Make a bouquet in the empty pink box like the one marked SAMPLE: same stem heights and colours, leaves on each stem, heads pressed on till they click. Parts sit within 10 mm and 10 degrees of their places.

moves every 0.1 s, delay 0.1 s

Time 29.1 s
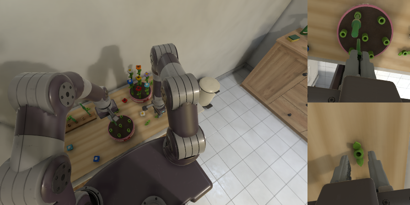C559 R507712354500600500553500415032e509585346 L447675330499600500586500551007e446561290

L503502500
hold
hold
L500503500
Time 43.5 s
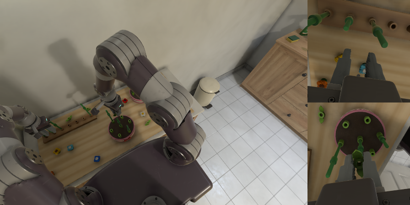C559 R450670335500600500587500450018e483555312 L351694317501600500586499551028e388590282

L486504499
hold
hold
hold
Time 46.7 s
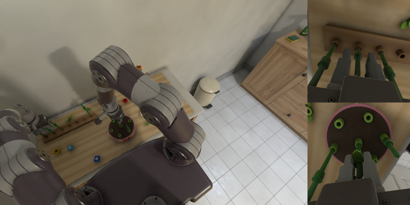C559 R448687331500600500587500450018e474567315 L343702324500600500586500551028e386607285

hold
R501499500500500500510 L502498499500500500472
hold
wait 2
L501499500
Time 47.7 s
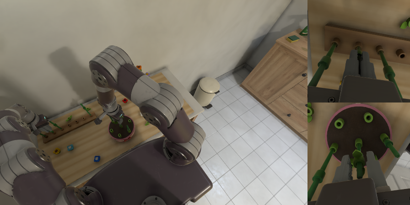C559 R449687331500600500587500450028e475566315 L343702324500600500586500551007e386606285

R503484502 L503480499
R506483506 L506479497
R514484515500504500500 L515483491
R522486526500508500500 L527489483
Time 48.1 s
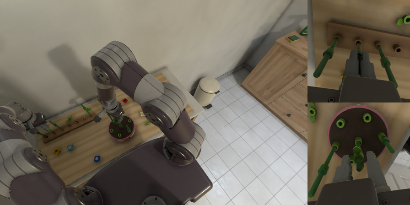C559 R450680333500600500587500450028e479561315 L344695323500600501586500551007e387596284

R529488534500511500500 L538493480
R533490539500513500500 L546495481
R535492541501513500500 L552495485
R534493540501513499500 L554495491
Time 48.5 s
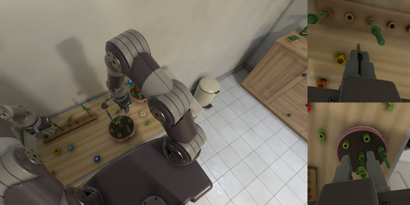C559 R462676348499600499577500436028e489558323 L361692315499600501586500551007e395581283

R531494537501512499500 L555495495
R528495533500511499500 L555495497
R521496525500508500500 L555494499
R514497515501505500500 L555494501
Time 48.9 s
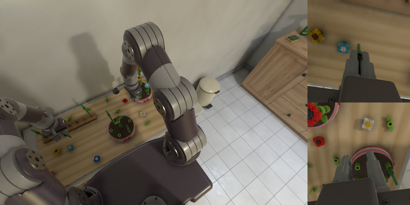C559 R474673363500600499565500424028e497559330 L383690313499600500586500551007e406572285

R507498507 L555494501
L554495501
L554495502
L555494503
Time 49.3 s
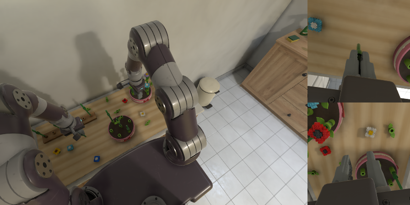C559 R476673366500600500562500422028e498559331 L407688313499600500586501551007e421567287

L555494502
L555495502
L555495502
L554495502
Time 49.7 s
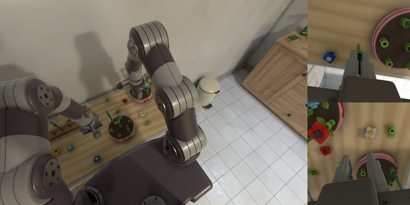C559 R476673366500600500563500422028e497559331 L430686314499600500586501551007e436564289

L547496502
L538498502
L524501501
L512502500
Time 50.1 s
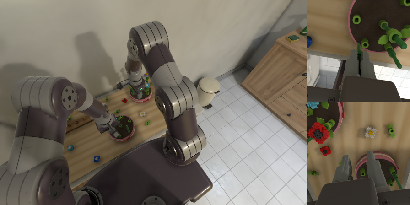C559 R476673366500600500563500422028e497559331 L448685315499600500586501551007e447563289

L504502500
hold
hold
hold
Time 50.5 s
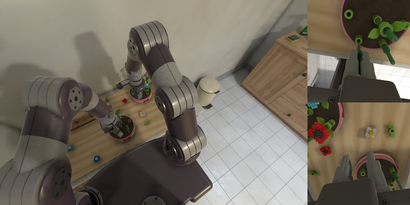C559 R476673366500600500563500422028e497559331 L450686315500600500586500551007e447564289

hold
hold
R499499498 L499499498
hold
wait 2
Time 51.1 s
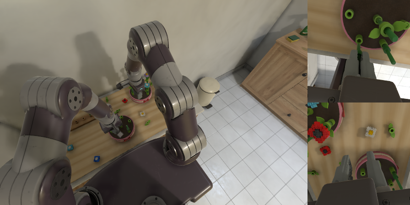C559 R476673366500600500563500422028e497559331 L449686315500600500586500551007e447564289

L500504500
L500508500
L500508500
L500507499501500500500
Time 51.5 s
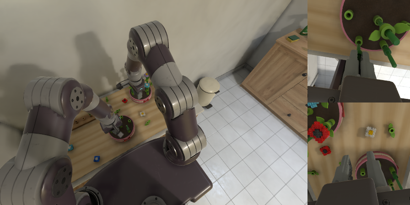C559 R476673366500600500563500422028e497559331 L449688315500600500586500551007e447566291

L500507499
L500508499
L500510499
L500511499
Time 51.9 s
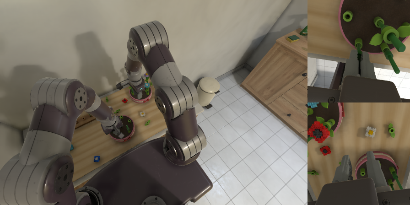C559 R476673366500600500563500422028e497559331 L449692315500600500586500551007e447569293

L500510499
L500508499
L500504499
hold
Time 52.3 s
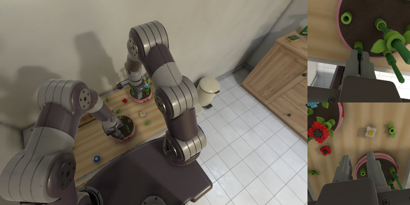C559 R476673366500600500563500422028e497559331 L449696315500600500586500551007e448572295

hold
L500500498500500500513
hold
L500500499
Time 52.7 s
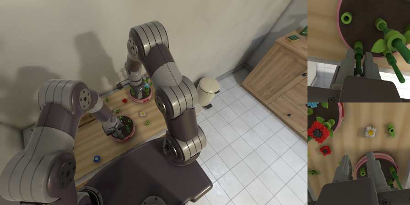C559 R476673366500600500563500422028e497559331 L449696315500600500586500551020e448572295

hold
R499499499500500500504 L500498499
R495503499 L500492499
R489509498 L499483499
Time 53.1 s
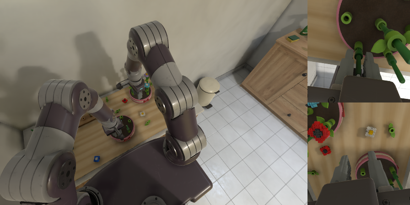C559 R475674366500600500563500422032e496560331 L449695315500600500586500551020e447571294

R479518497 L497469500
R470526497 L494458503
R464532497 L485459508
R461534498 L476468513499500500508
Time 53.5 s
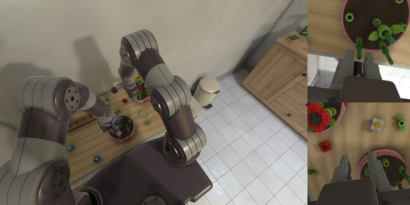C559 R463684365500600500563500422032e487570334 L446680317500600501586499551020e445560287

R459535498 L464483518
R459536497 L454495519
R460536497 L448503513
R462535497 L445506507
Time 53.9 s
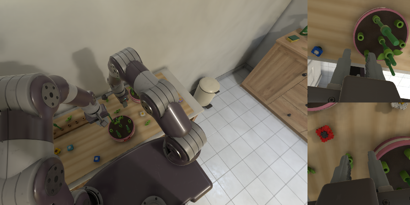C559 R446700364501600499563499422032e475586335 L429676324501600500586499551028e434560287

R467531497 L443507502
R475524498 L444507499
R486516499 L444508497
R494509499 L444508496
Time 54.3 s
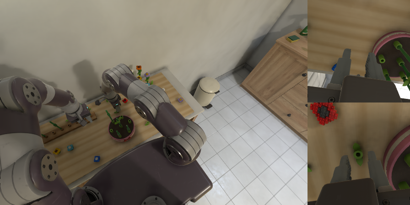C559 R436711364500600500563500422032e469600334 L405679326501600500586499551028e420565288

R498504499 L443508495
L443509495
L443509495
L443508495
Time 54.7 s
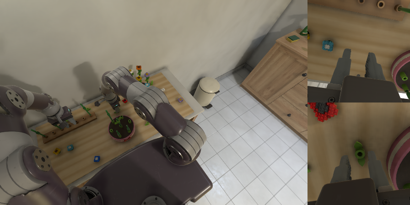C559 R435712363500600500563500422032e469602334 L380683324501600500586499551028e406573286

L446508495
L451508496
L464506497
L478503497
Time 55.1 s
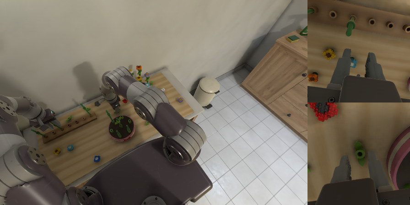C559 R435713363500600500563500422032e469601334 L360686323501600500586499551028e395583285

L490501498
hold
L501499500
hold
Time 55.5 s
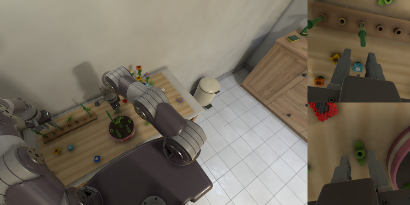C559 R435712363500600500563500422032e469601334 L357687323500600500586500551028e393584284

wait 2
R502499500 L502498500
hold
R502499500
hold
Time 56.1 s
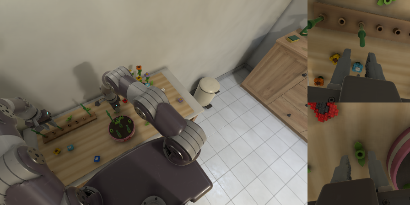C559 R435712364500600500563500422032e469601334 L357687323500600500586500551028e394584284

hold
hold
R501505499500499500500
R502512498500498500500
R502515498
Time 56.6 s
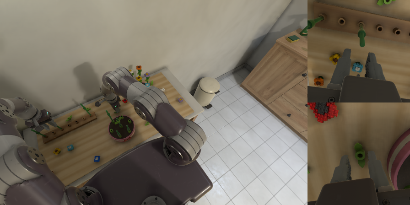C559 R435715363500600500564500423032e469604334 L357687323500600500586500551028e394584284

R501513499
R501509499
R501505499
hold
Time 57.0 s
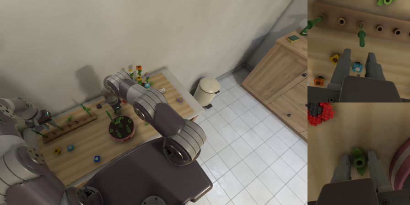C559 R435720363500600500564500423032e469608334 L357687323500600500586500551028e394584284

hold
R502499500500500500468
hold
hold
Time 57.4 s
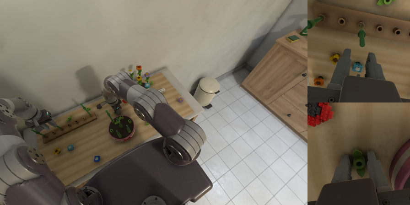C559 R436720363500600500564500423018e469608334 L357687323500600500586500551028e394584284

hold
R501498499
R501493499
R501485499
R501472499500497500500
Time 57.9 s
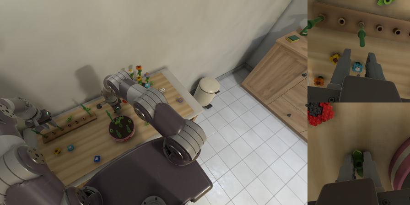C559 R436717363500600500564500423018e469605334 L357687323500600500586500551028e394584284

R501461498500494500500
R501452496500492500500
R502449494500491499500
R502447492500491499500
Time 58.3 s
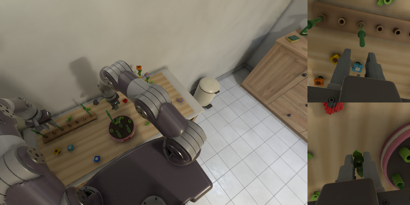C559 R435698362499600501572501431018e471588331 L357687323500600500586500551028e394584284

R502448489499491499500
R502449484499491500500
R503451478499491500500
R503455472499491499500
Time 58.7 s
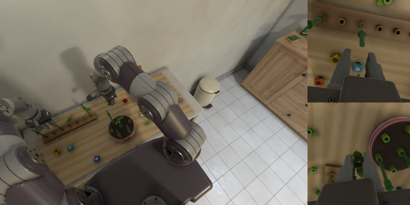C559 R436677355499600501580501441018e475570324 L357687323500600500586500551028e394584284

R503459469499492499500
R503466470500493499500
R503474475499494499500
R502486485499496500500
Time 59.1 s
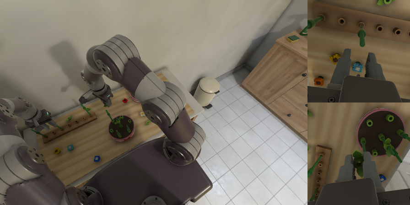C559 R437662344500600501586500450018e480558314 L357687323500600500586500551028e394584285

R501495493
hold
hold
hold
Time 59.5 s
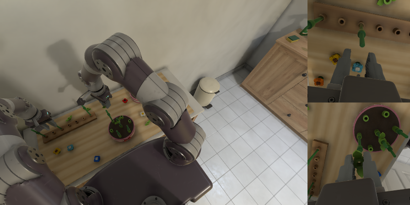C559 R437661342500600500587500451018e480557313 L357687323500600500586500551028e394584284

hold
R498505494 L500503503
R495510490 L497508508
R495510491 L495510510
R498507494 L494510511
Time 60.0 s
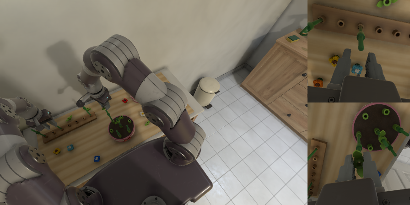C559 R435664339500600500587500451018e478559312 L356689325500600500586500551028e392589286

R500505496 L495509510
R501506498 L496507508
R502507499 L498503505
R502508500 L500501503
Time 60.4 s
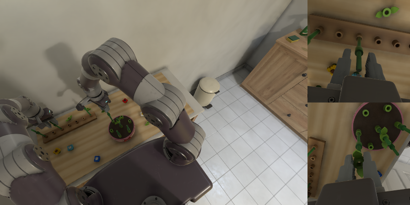C559 R435667338500600500587500451018e477560313 L354693329501600500586500551028e392596288

R502511500
R501515500 L501499500
R501518500
R501518499
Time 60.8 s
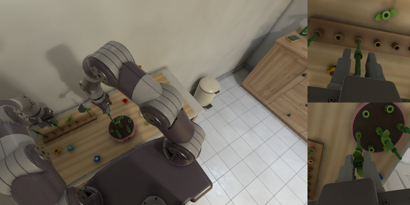C559 R435673338500600500587500451018e474564314 L353693330500600500586500551028e392596288

R501514499
R502509499
R502504500
hold
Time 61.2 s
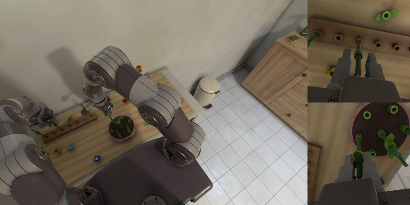C559 R435679338500600500587500451018e473567315 L353693330500600500586500551028e392596288

hold
hold
R501500500500499500510 L501499500500500500472
hold
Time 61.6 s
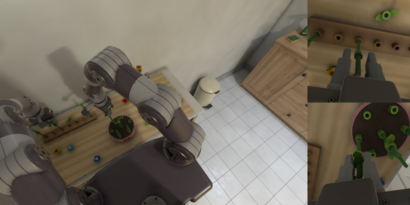C559 R435679338500600500587500451019e473567315 L353693330500600500586500551023e392596288

R501500499500500500500
hold
R502495499 L502495499
R502488500 L502489499
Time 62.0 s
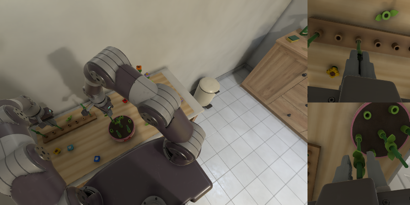C559 R435678338500600500587500451028e473567315 L353693330500600500586500551007e392596288

R503482502500499500500 L502484499
R505479507500498500500 L502482499
R511481517500494500500 L509482502
R517488530500489500500 L520486505
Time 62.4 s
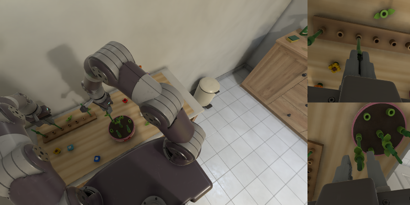C559 R437671342500600500589500455028e477562316 L355686330500600500586499551007e393590288

R527495536500485500500 L533490509
R537499537500483500500 L544492512
R545501533500482500500 L550492514
R549502528501481500500 L552492514
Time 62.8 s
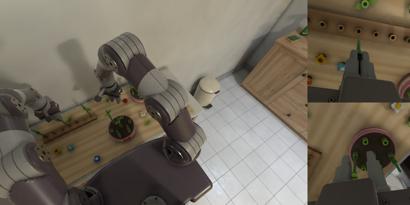C559 R451670357500600499598500478028e485561324 L372683335500600500586500551007e403581290

R550503524501481500500 L552493514
R550502523501481499500 L552494514
R552503522500481499500 L552495514
R552503520500481499500 L552495515
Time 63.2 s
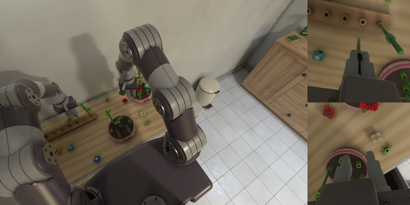C559 R472671368499600500600501506028e496560330 L393680341500600500586500551007e415576295

R551503519501482499500 L553495515
R548503517501483500500 L552495514
R540502514500486500500 L552495513
R527501509500490499500 L551495514
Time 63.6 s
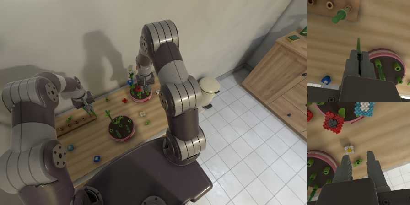C559 R491673376499600500595501531028e507560335 L416679347500600500586500551007e427574298

R515500505501494499500 L552495514
R505500501501498499500 L551495513
R501499499 L552495511
L552496509
